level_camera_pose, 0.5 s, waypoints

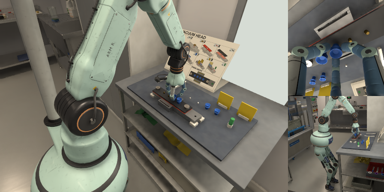R 147 517 656, 2 100 2, 37 -2 93, 26, tips 0 -21 145, 18 10 146, -19 10 146. Base. Camera 597, -1 62 79, 100 2 0
R537629414502600502537498593026t500500500i500500500m500500500 B500500500

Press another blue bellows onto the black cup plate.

R537627414502600502537498593032t500498500i503502500m498501500
